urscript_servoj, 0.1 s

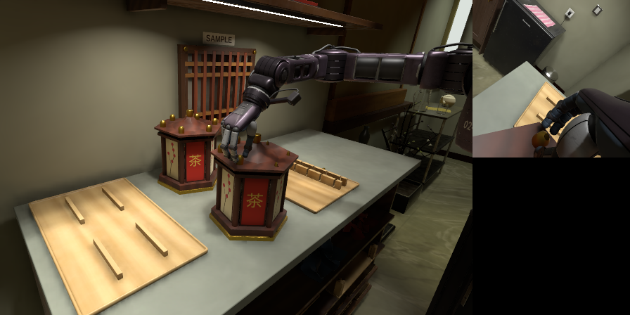R joints 87 35 -91 84 82 -51 10, 594 -60 219, -1 0 -100, 74 67 -1, 22, tips 12 22 104, 20 56 106, 5 57 105, -8 34 54, -19 34 48. Torso joints 773. Base. Camera 619 519 446, -3 -93 -37, -100 1 6
servoj([1.5246, 0.6024, -1.5884, 1.4696, 1.4380, -0.8895, 0.1691])
rq_move(184)
set_thumb([0.012, 0.022, 0.104])
set_index([0.020, 0.056, 0.106])
set_middle([0.005, 0.057, 0.105])
set_ring([-0.008, 0.034, 0.054])
set_little([-0.019, 0.034, 0.048])
set_torso([0.773])
set_base([0.000, 0.000, 0.0000])

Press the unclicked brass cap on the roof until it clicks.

servoj([1.5388, 0.6125, -1.5809, 1.4861, 1.4449, -0.9062, 0.1745])
set_ring([-0.009, 0.034, 0.055])
set_little([-0.018, 0.033, 0.049])
set_base([0.000, 0.000, -0.0002])
